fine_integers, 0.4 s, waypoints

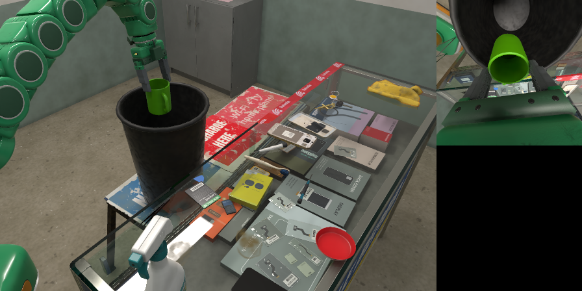R 485 614 1063, 16 -16 -98, 68 74 -1, 78. Camera 591 -376 1577, 7 78 -62, 100 -9 0
48463,61416,106341,10612,27351,-1307,7809

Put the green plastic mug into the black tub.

48751,62935,96830,15802,25101,-1630,7236
